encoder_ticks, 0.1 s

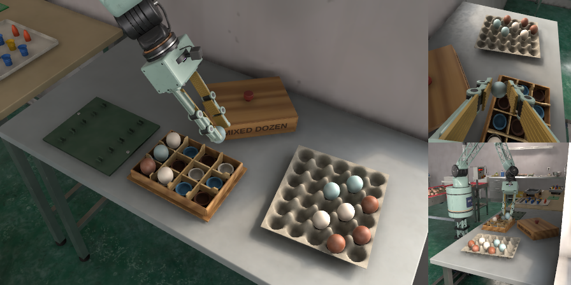R joints 23 49 101 -74 30 -54, 791 -503 128, 10 -57 -82, -99 -14 -2, 39. Torso joints 230. Base. Camera 128 -903 876, 59 36 -72, 53 -85 1
2312,2606,3201,1202,2389,1429,39,230,0,0,2048

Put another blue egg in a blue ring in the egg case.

2279,2593,3247,1200,2397,1473,34,230,0,0,2048
